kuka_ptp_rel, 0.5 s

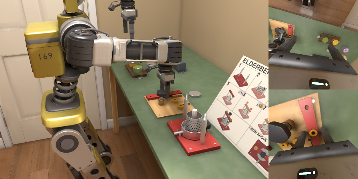R joints 80 -2 -108 69 87 -70 75, 437 63 828, 0 0 -100, 2 100 0, 53. L joints -21 122 36 129 120 -80 52, 314 254 1095, 0 0 -100, 0 100 0, 110. Torso joints 437. Base. Camera 6 -936 1417, 24 85 -46, 96 -28 -3

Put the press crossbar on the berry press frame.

R: PTP_REL {A1 -0.03, A2 -0.05, A3 -0.02, A4 -0.09, A5 -0.02, A6 0.00, A7 -0.06}
R: GRIP(0.0)
